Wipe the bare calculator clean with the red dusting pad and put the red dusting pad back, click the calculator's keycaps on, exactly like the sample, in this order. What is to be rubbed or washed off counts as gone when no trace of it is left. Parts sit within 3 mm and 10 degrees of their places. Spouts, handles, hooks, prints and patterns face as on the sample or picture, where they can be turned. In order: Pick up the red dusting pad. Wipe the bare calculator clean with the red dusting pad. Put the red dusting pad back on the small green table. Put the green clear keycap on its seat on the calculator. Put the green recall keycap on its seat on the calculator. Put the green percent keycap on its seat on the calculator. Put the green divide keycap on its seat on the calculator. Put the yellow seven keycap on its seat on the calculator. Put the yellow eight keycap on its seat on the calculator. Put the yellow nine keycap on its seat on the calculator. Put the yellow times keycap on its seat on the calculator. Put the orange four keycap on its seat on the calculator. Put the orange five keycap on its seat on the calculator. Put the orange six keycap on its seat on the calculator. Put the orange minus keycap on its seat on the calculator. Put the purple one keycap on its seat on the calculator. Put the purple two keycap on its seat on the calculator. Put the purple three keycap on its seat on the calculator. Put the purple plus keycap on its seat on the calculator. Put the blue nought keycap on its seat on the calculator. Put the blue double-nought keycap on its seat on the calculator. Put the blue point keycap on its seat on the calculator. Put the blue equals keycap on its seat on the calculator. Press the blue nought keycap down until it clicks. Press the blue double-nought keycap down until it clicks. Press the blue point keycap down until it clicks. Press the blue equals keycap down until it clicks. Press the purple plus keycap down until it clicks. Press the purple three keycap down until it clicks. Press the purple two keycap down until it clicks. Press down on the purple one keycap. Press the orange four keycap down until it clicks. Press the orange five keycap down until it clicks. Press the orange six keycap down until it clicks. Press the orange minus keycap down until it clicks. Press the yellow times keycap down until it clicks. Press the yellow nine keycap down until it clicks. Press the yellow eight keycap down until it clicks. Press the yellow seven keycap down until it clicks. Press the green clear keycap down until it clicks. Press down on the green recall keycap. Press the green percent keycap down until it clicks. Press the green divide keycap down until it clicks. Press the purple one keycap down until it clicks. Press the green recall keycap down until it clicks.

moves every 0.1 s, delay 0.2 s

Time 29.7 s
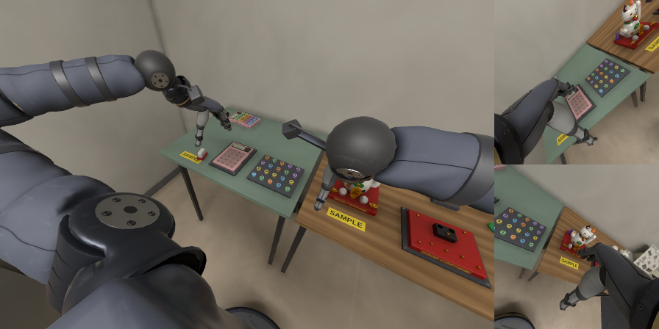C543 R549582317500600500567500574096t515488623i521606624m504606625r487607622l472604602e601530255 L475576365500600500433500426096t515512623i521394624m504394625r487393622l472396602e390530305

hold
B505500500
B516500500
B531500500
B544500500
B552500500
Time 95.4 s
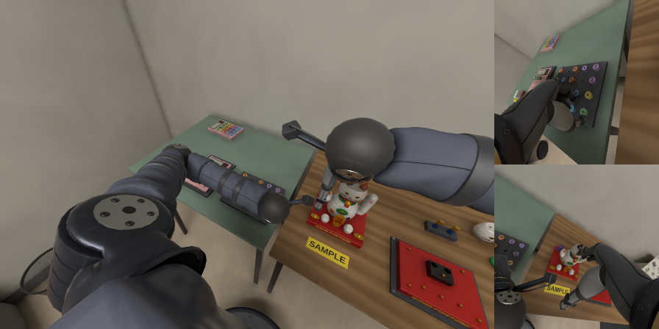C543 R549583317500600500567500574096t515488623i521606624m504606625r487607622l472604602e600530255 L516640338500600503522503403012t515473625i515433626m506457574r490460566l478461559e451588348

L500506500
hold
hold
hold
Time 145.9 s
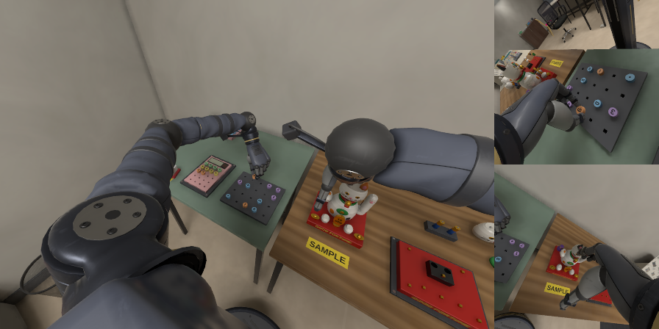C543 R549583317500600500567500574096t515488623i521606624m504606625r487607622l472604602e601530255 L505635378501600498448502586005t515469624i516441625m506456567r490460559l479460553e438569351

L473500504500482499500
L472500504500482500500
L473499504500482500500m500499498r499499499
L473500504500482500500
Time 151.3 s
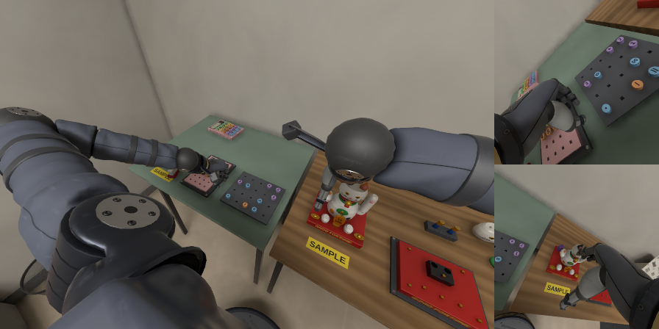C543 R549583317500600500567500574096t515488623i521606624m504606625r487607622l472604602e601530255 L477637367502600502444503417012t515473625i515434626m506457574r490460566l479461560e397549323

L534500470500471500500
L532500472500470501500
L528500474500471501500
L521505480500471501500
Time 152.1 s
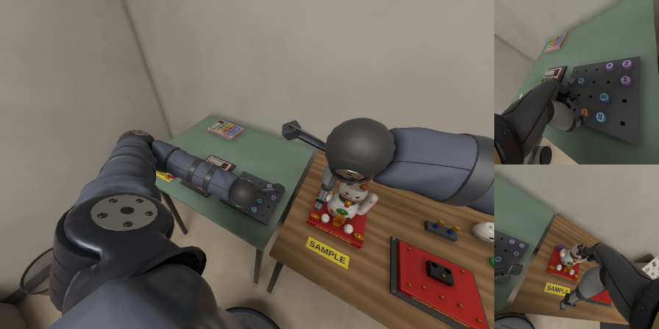C543 R549583317500600500567500574096t515488623i521606624m504606625r487607622l472604602e600530255 L498640348500600503521503402012t515473625i515434626m506457574r490460566l479461560e429575346

L499509500
L500505500
L500502499
hold
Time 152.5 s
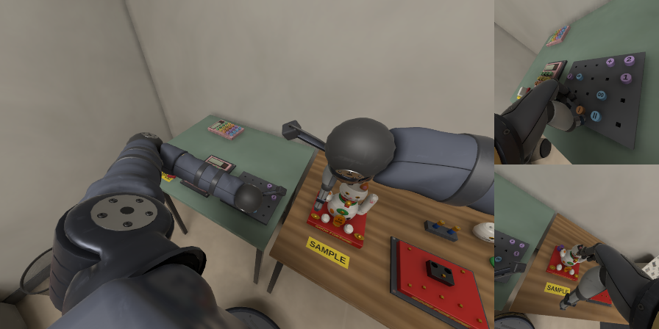C543 R549583317500600500567500574096t515488623i521606624m504606625r487607622l472604602e601530255 L499643348499600503524503403012t515473625i515434626m506457574r490460566l479461560e431577346

hold
Lt500495500i500505500
L500500501500499500500t500494500
Lt500494500i500506500
Lt500494500i501506500
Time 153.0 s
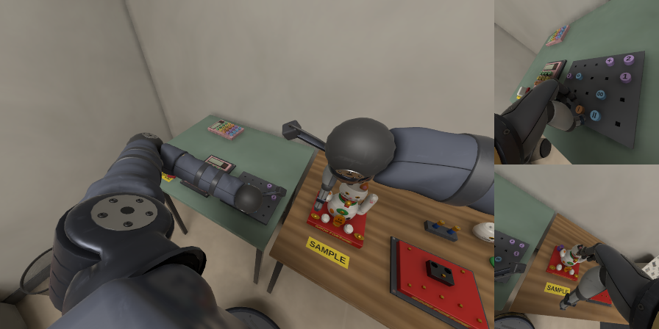C543 R549583317500600500567500574096t515488623i521606624m504606625r487607622l472604602e601530255 L499643348499600503524503403009t515471625i516436626m506457574r490460566l479461560e431577346

Lt500495498i500505498m500500499
Lt501490496i502510496m500500497r500499498l500500498
L499496500t501485494i502514494r500500497
L500491499m500500497l501500497
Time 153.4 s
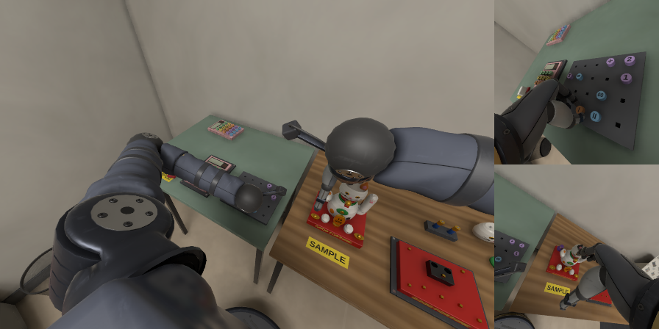C543 R549583317500600500567500574096t515488623i521606624m504606625r487607622l472604602e601530255 L499643348499600503525503403005t515468625i515439626m506457574r490460566l479461560e431577346

L500487499m500500497r500500497
L499486500500501500500m500500497r500500497l501499498
L496487504500508500500t502486496m500500497l501500498
L492488508500515500500m500500497r500500497l500500498
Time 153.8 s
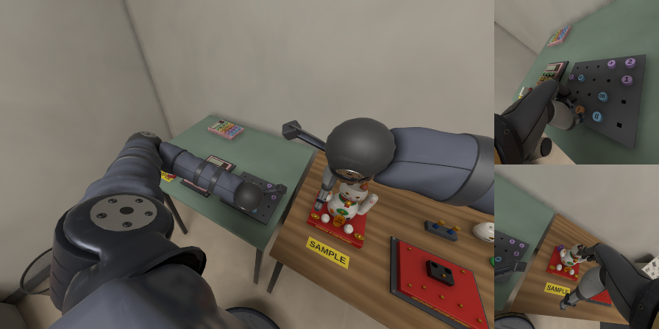C543 R549583317500600500567500574096t515488623i521606624m504606625r487607622l472604602e601530255 L498639348499600503524503403004t515467624i516440625m506456570r490460562l479460557e430575346

L487492511500518500500
L484497514500518500500i502513496m500500497r500499497l500500498
L483500515500518500500
L483500516500518500500m500500497r500499498l500499498
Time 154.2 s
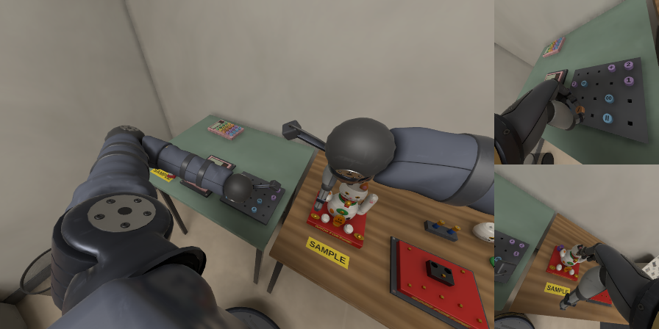C543 R549583317500600500567500574096t515488623i521606624m504606625r487607622l472604602e601530255 L494635352500600503503503400004t515467624i516440625m506456567r490460559l479460554e417566341

L483500516500519499500
L483500516500519499500
L483500516500518500500m500499498r499499499l500499499
L484499515500518500500
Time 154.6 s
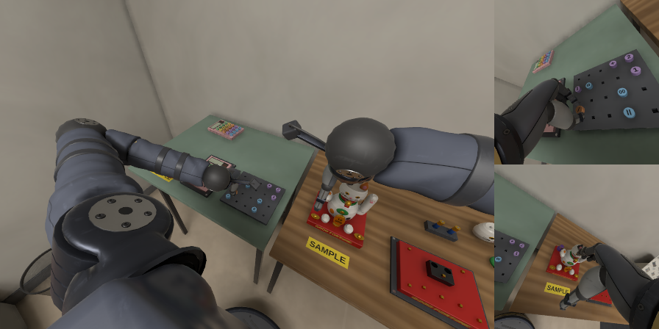C543 R549583317500600500567500574096t515488623i521606624m504606625r487607622l472604602e601530255 L487635359501600503474503403004t515467624i515439625m506456564r490459557l478459552e403556331

L484500515499518500500
L483500516499518500500r500499499
L483500516500519499500
L484500515500519499500
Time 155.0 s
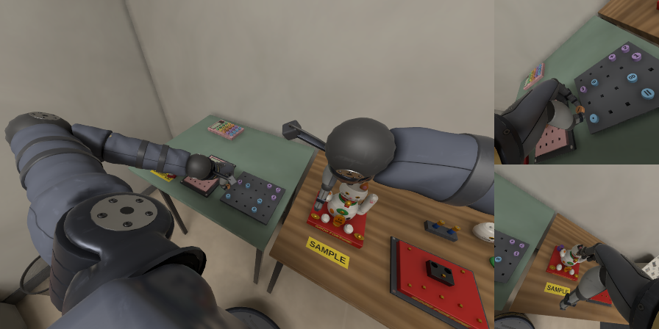C543 R549583317500600500567500574096t515488623i521606624m504606625r487607622l472604602e601530255 L479635366500600502449502414005t515467624i515439625m506455562r490458556l478458552e397549323

L484500514500517500500
L485499514500516500500
L487499513500515500500
L489499511501513500500
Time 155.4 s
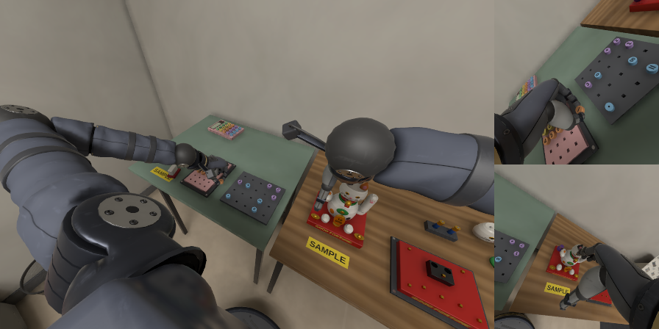C543 R549583317500600500567500574096t515488623i521606624m504606625r487607622l472604602e601530255 L472635372502600502428502431005t515467624i515439625m506455562r490458556l478458551e396543321

L490500510501511500500
L489500510500512500500
L488500510499516500500
L489501510500518500500
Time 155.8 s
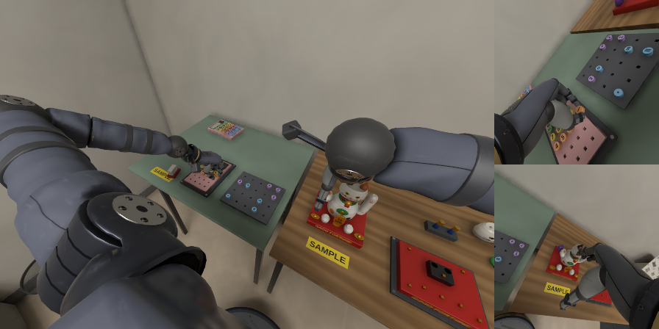C543 R549583317500600500567500574096t515488623i521606624m504606625r487607622l472604602e601530255 L466635378502600502416502446004t515467624i515439625m506455562r490458556l478458551e396543322

L492505508500519499500e501519505
L495508505500516500500
L499508502501510500500
L499508500500504500500
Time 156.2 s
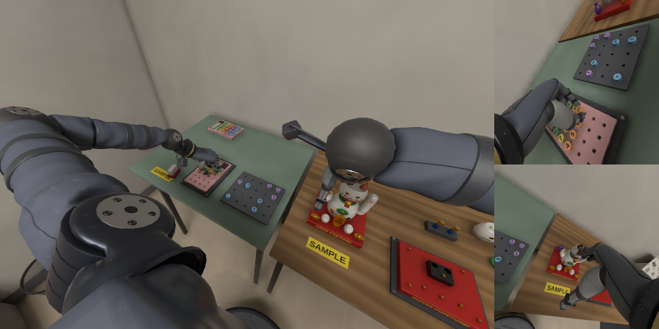C543 R549583317500600500567500574096t515488623i521606624m504606625r487607622l472604602e601530255 L462637382503600501405503470004t515467624i515439625m506455562r490458556l478458551e397550323

hold
L500501500
hold
hold
